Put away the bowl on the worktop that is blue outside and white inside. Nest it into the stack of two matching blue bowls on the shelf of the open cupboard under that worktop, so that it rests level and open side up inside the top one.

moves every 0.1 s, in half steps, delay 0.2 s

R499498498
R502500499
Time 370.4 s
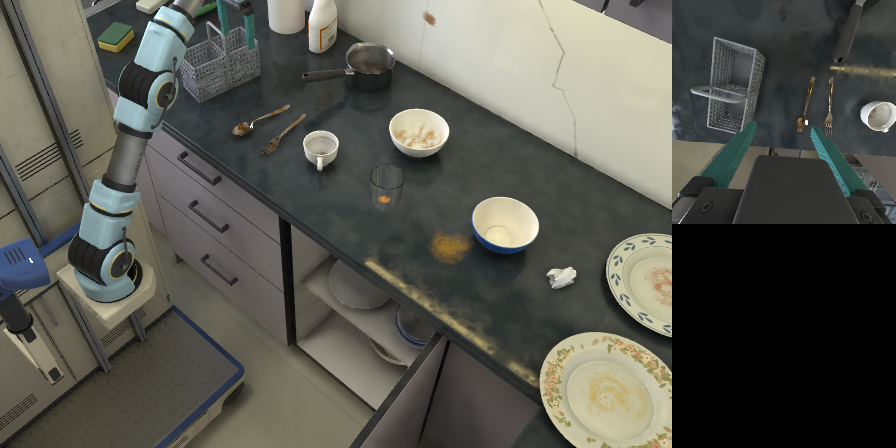C551 R442762609501600500576499435080e402745542

R511502501502500499500
R527506501506502500500
R544512503510502499500
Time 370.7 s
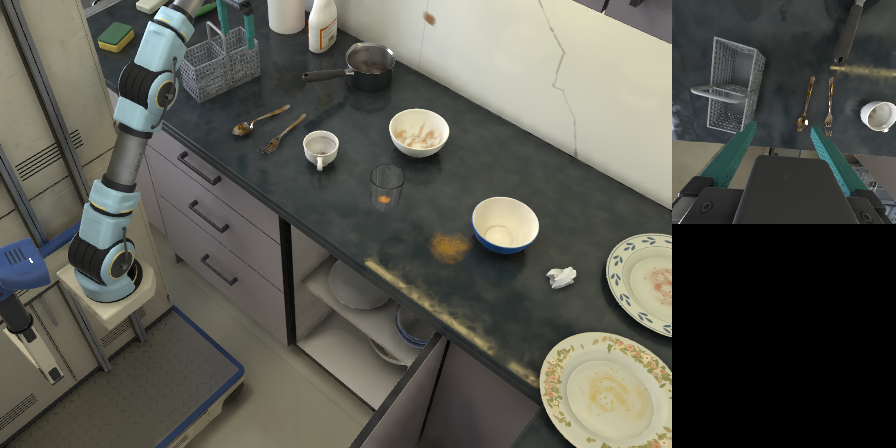C551 R442762609501600500576499435080e402745542

R563518504512504499500
R580522503516506498500
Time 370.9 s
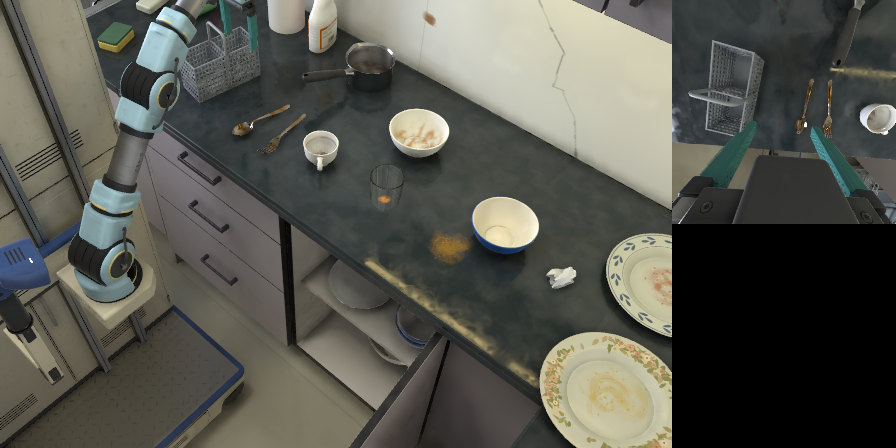C551 R445763609501600502575501434080e404745542

R598526500520506497500
R614526494523508494500
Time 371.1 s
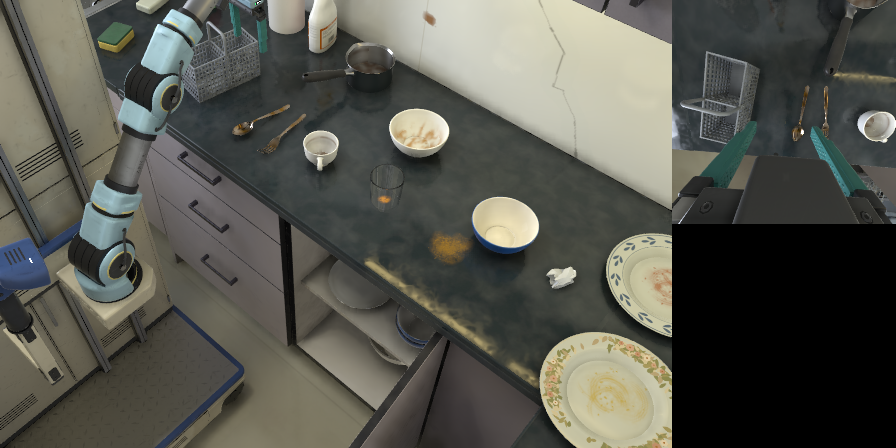C551 R452765610501600506575503433080e407745541

R631530485525510491500
R644528473528514488500
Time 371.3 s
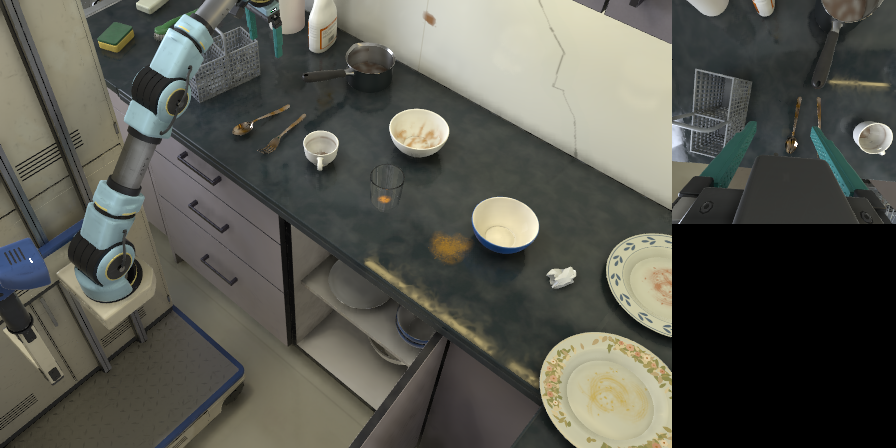C551 R462768610502599513573507432080e411746539

R657528460529516486500
R667526442531518483500
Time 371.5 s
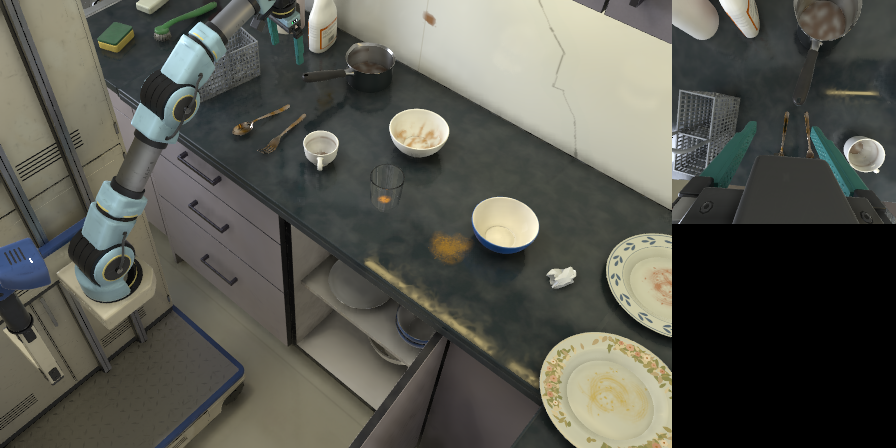C551 R476772609506597522571512430080e416747535

R676524423530522480500
R679520404527526478500
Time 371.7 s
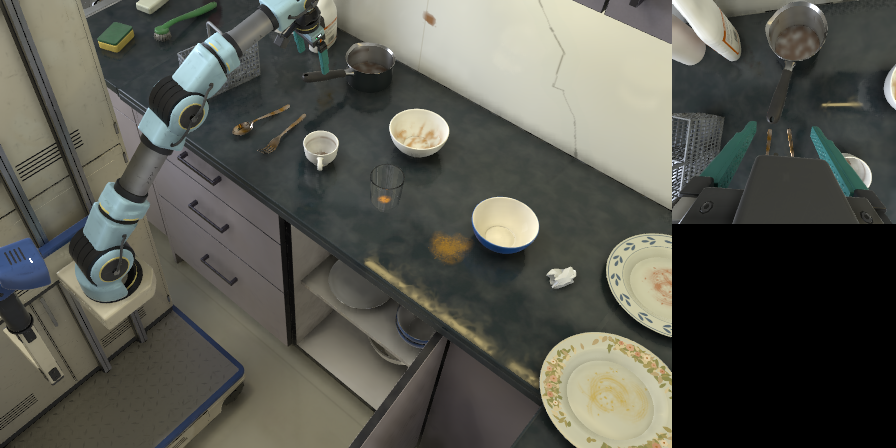C551 R493775604512594532567516428080e421747530

R677518381526528474500
R673516360524532473500
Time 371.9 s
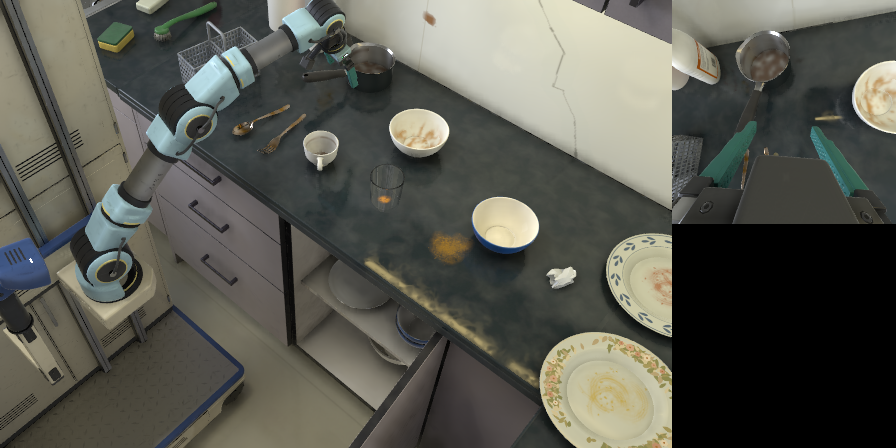C551 R512778597521589541563520425080e427748524

R662510342521534471500
R651512324517536471500
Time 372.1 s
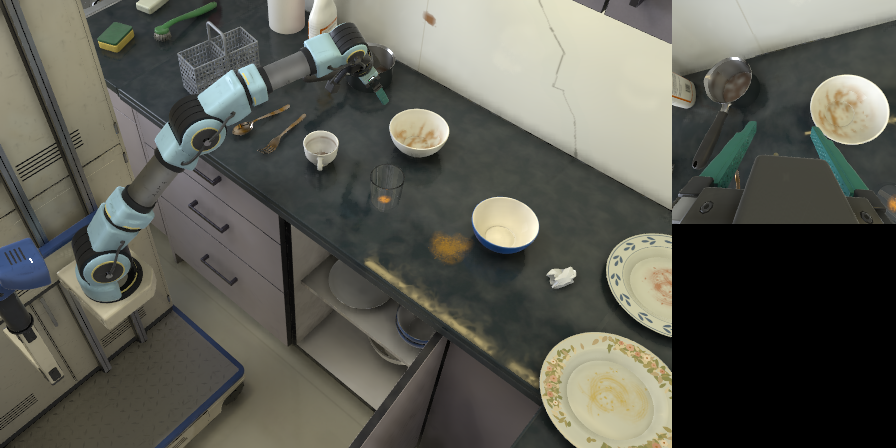C551 R532781584532583546557522421080e432749517

R634508312513536472500
R614506309511536472500
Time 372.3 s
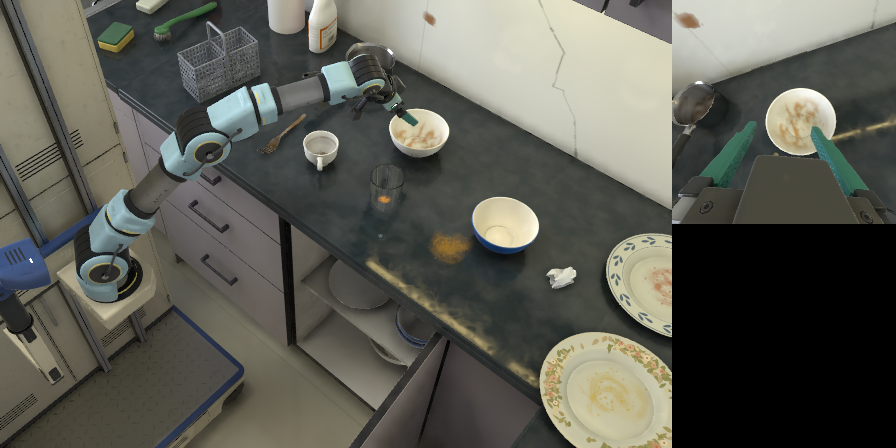C551 R550782567546575547549523416080e436750509

R595506306507536473500
R575506312504536476500
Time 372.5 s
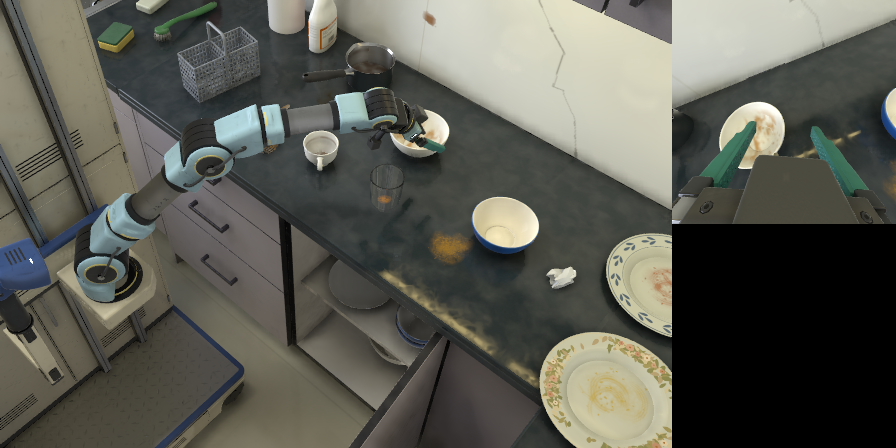C551 R565783547559567544540523411080e439751501

R556506325502534479500
R540506342500530484500
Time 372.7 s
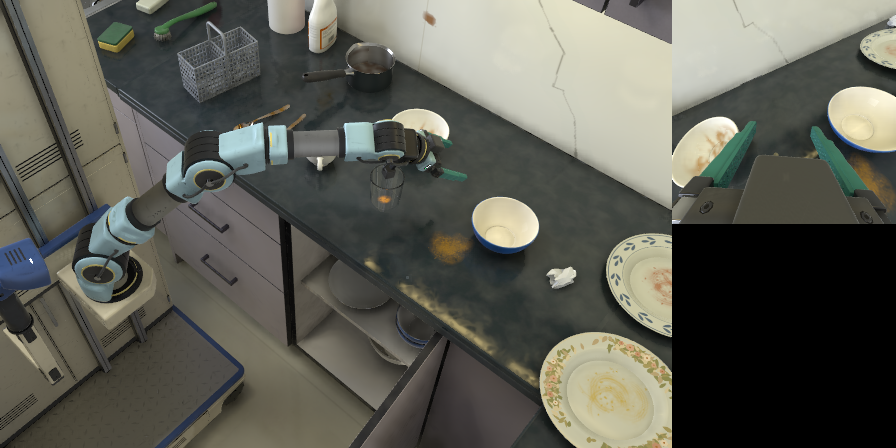C551 R576784526571560538530523407080e441752493

R526502367498524486500
R516502392499520488500
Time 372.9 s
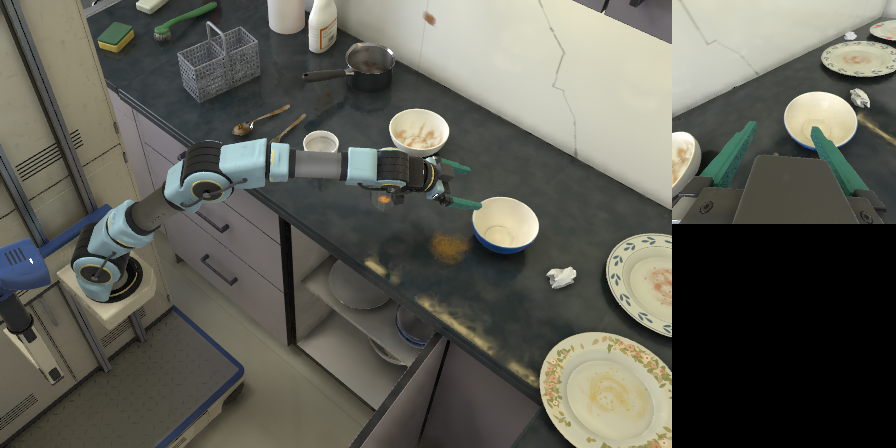C551 R582785506580553529520522404080e441752487

R508500423500514492500
R504500455499508496500
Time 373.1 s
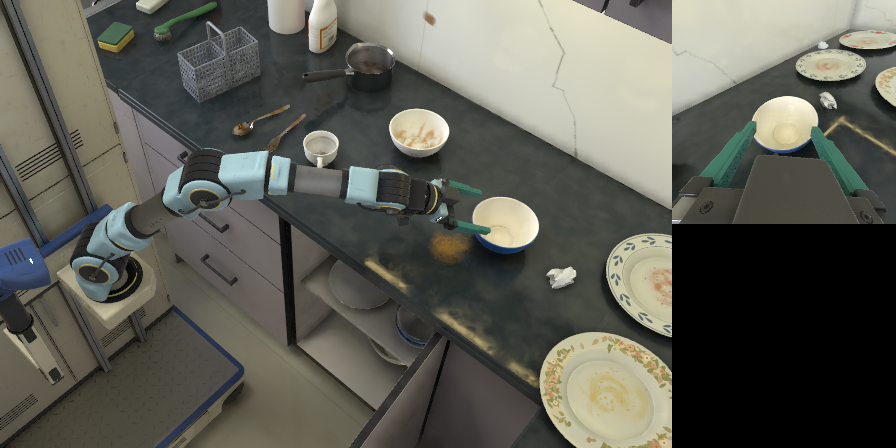C551 R586786491584549521512521403080e441753482

R501498481499504498500
hold
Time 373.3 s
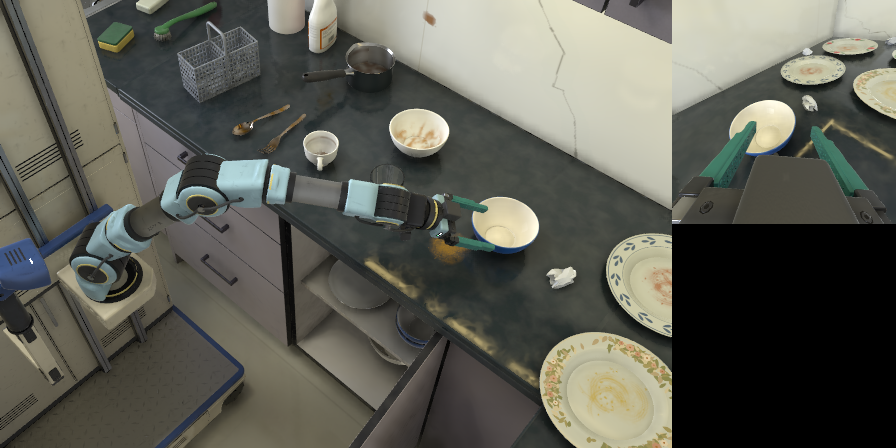C551 R587786482587547516507520402080e441753479

hold
hold
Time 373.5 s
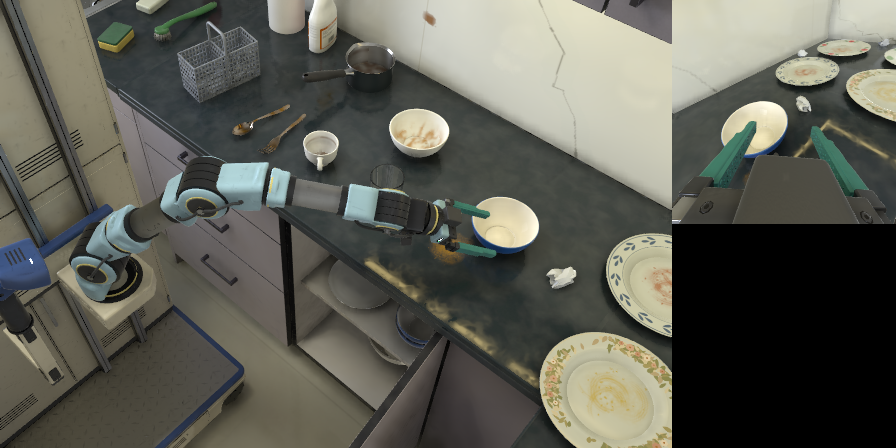C551 R587787480587546515506520402080e441753478

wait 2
R498496501
hold
R498496501
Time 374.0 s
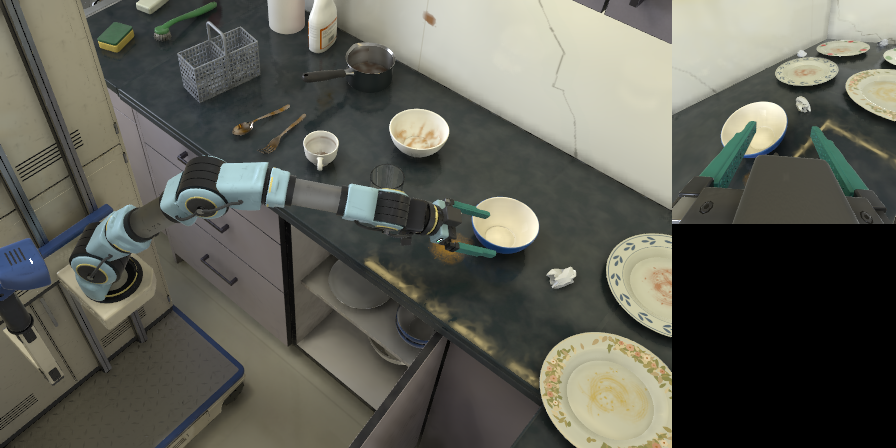C551 R587786480588546515506520402080e441753478

hold
hold
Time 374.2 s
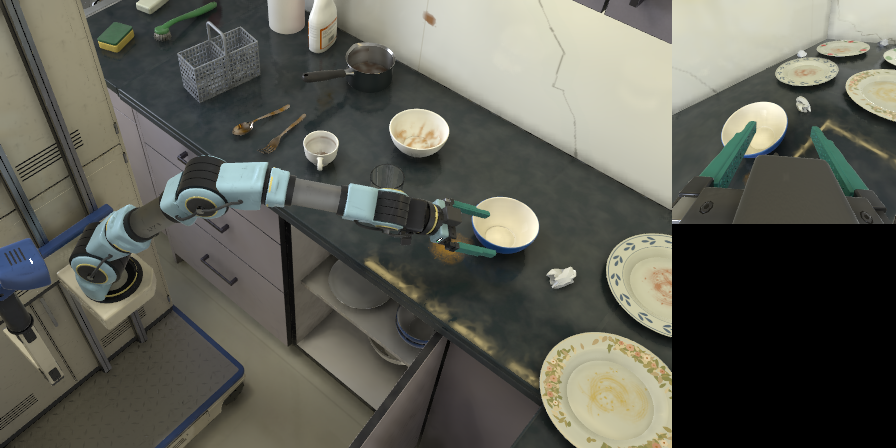C551 R587786480588546515506520402080e441753478

R515512502500500500460
R535528505500502500460
R552546509500502500460
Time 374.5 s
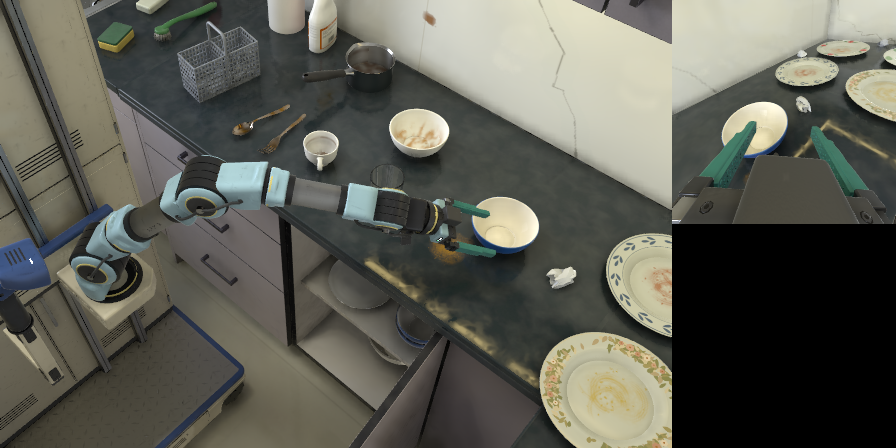C551 R587786480588546515506520402079e441753478

R558550509499500498466
R553550506
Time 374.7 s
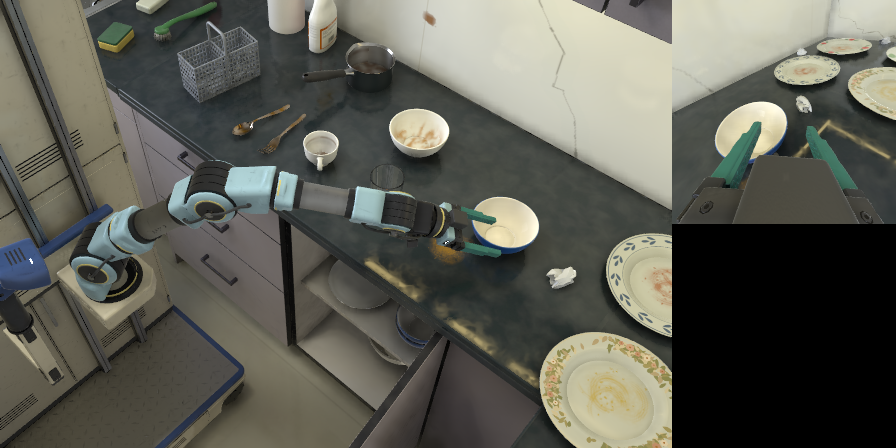C551 R592790481588546514505520402061e445757479

R541542505
R528532503
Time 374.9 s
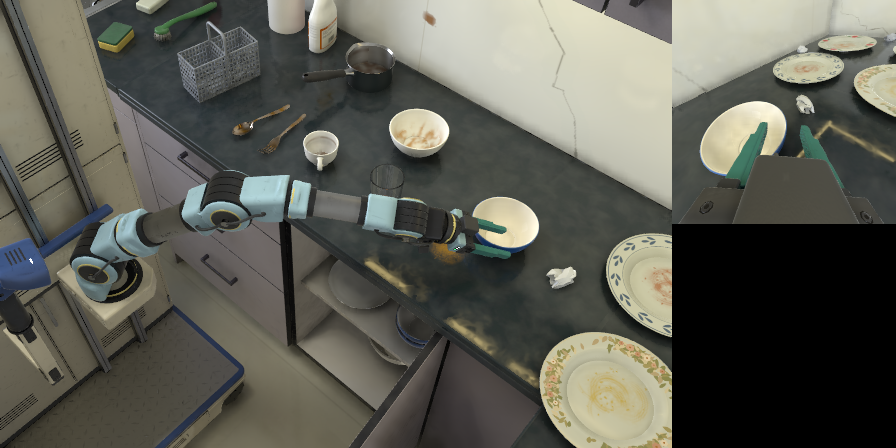C551 R599797482588546514505520402043e451764480

R519524501
R509510502
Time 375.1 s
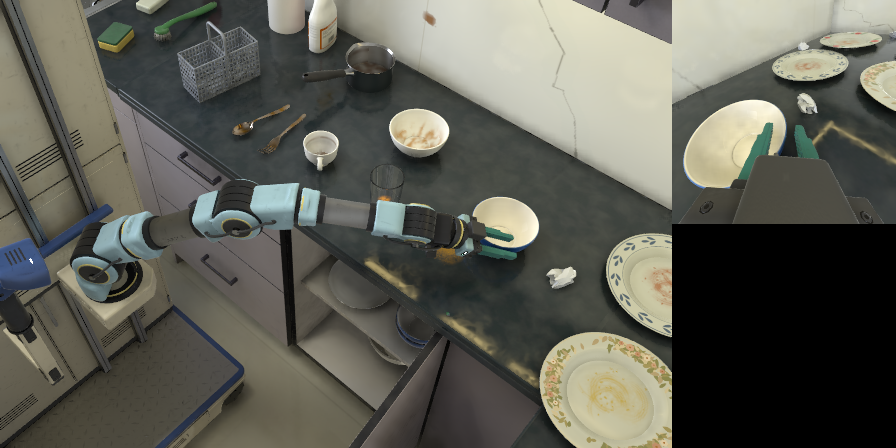C551 R603801482588546514505520402032e456771480

hold
hold
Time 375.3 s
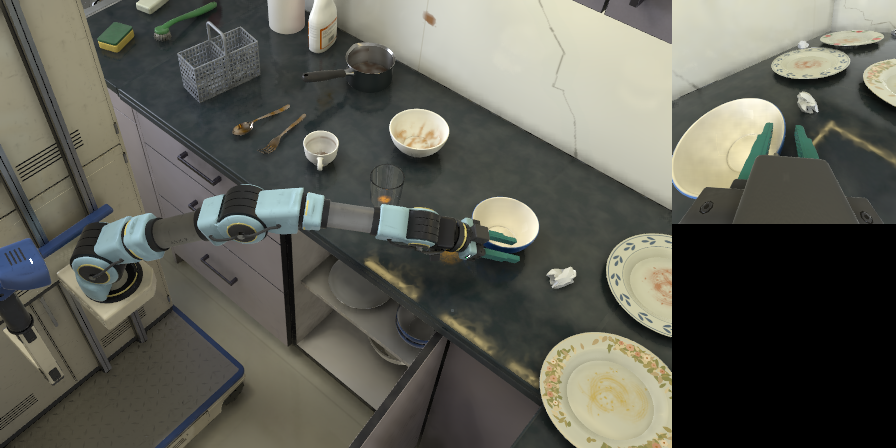C551 R604804482588546514505520402032e458775480

R498496501500500500468
hold
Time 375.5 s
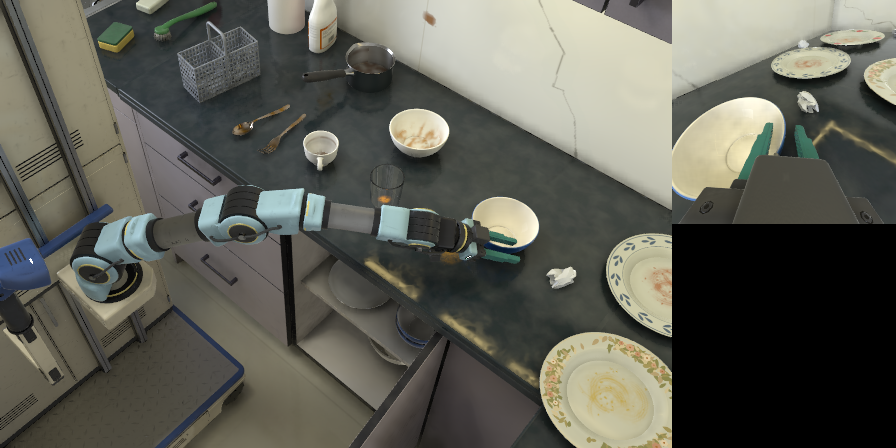C551 R605804483588546514505520402032e459776481

hold
hold
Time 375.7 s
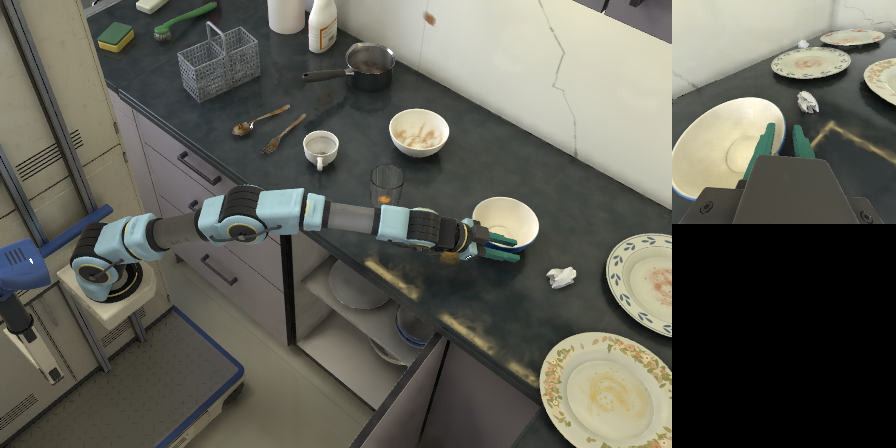C551 R605804483588546514505520402021e459776481

hold
hold
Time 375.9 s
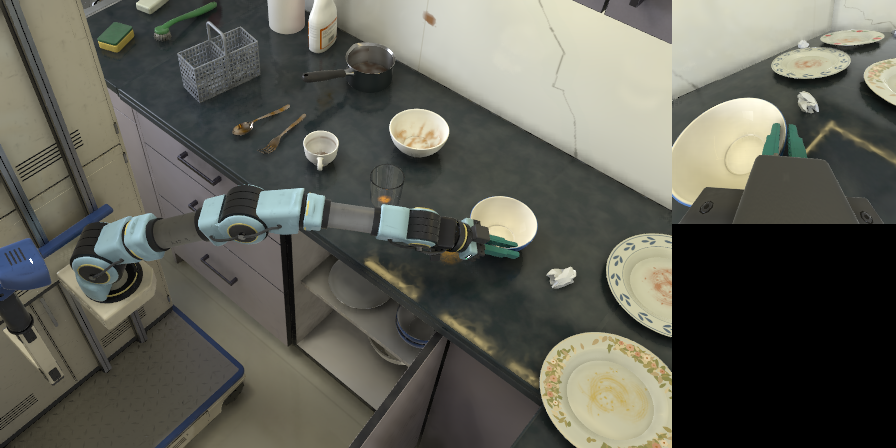C551 R605804483588546514505520402011e459776481

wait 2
R498484501
R498472499
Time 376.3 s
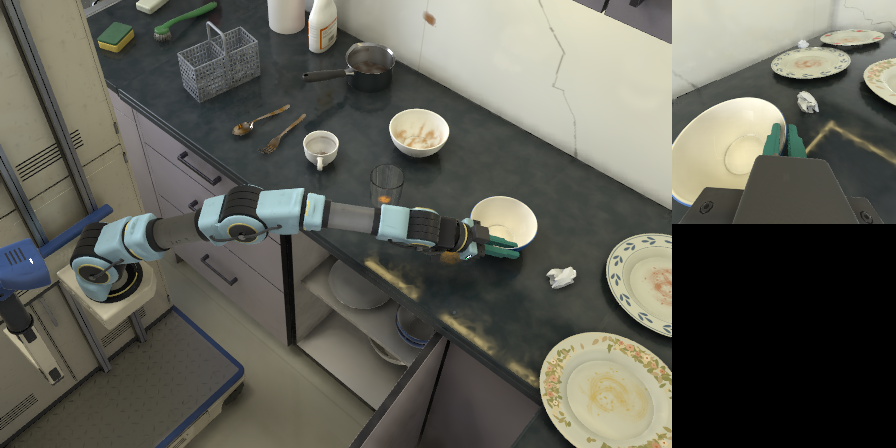C551 R605804483588546514505520402010e459776481

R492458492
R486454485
